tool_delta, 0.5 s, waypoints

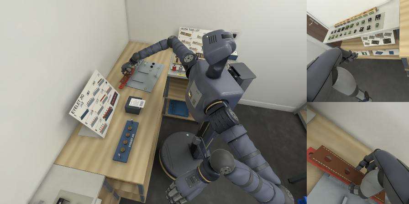R -221 905 1106, 0 100 0, -95 0 30, 23, tips 15 20 124, 15 72 125, 6 44 63, -10 42 57, -22 42 52. L 125 674 142, 0 100 0, 91 0 42, 96, tips 15 12 123, 21 -106 124, 4 -106 125, -13 -107 122, -28 -104 102. Base. Camera 990, 2 76 65, 100 -2 0

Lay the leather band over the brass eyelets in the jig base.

R599457465500500497485t501512497i502487498m500500500r500502499l500500499 L500500500 B500500500
